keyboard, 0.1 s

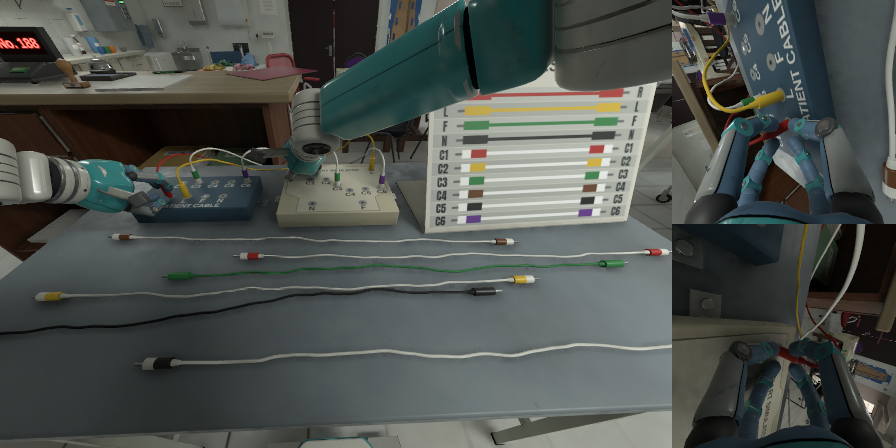R -85 243 483, -27 65 71, 53 -51 67, 19, tips 0 -16 122, 16 0 123, 0 17 122, -15 0 122. L -346 244 370, 16 63 76, 49 62 -61, 18, tips 0 15 123, 17 0 123, 0 -16 123, -15 0 122. Base. Head -2 41. Camera 1149, 0 66 75, 100 0 0

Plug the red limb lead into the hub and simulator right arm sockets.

R> d1 r6 s4 z7 index 2 0 0 L> a1 r6 s3 z9 middle 0 1 0
